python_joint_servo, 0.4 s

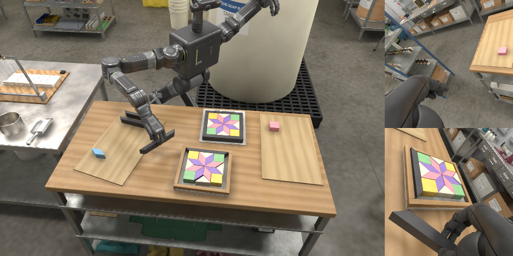R joints 75 107 -70 101 99 -53 -6, 369 -571 104, 0 0 -100, 100 0 0, 14, tips 15 33 124, 23 62 125, 6 61 126, -10 43 56, -22 42 51. L joints 163 62 -86 107 115 -115 51, 264 288 452, 0 0 -100, -100 0 0, 96, tips 15 12 123, 21 -106 124, 4 -106 125, -13 -107 122, -28 -104 102. Torso joints 240. Base. Camera 1205 -1106 1100, -54 49 -69, 67 74 -1
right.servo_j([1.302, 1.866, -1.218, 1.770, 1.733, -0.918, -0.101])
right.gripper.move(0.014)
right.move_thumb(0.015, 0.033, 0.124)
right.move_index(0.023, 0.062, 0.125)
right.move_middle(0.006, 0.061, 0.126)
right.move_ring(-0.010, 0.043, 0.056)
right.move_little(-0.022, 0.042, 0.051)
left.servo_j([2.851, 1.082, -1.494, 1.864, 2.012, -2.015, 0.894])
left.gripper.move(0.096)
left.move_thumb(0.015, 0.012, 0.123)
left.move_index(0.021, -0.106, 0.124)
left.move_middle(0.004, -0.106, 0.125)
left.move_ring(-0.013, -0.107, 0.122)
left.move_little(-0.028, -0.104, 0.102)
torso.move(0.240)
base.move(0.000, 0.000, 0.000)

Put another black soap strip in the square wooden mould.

right.servo_j([1.333, 1.618, -1.161, 1.478, 1.886, -1.079, -0.525])
right.gripper.move(0.000)
right.move_thumb(0.016, 0.052, 0.118)
right.move_index(0.023, 0.054, 0.122)
right.move_middle(0.005, 0.051, 0.121)
right.move_ring(-0.010, 0.043, 0.055)
right.move_little(-0.021, 0.042, 0.051)
